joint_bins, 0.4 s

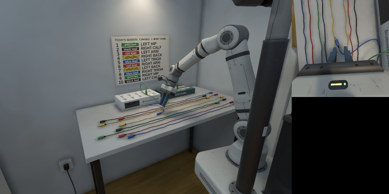R joints -21 14 111 33 56 79, 465 263 62, -11 45 -89, 97 22 0, 23. Torso joints 271. Base. Camera -399 573 427, 92 -22 -32, -24 -97 -4

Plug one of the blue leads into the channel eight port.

147 142 127 167 156 68 53 128 128 128 128
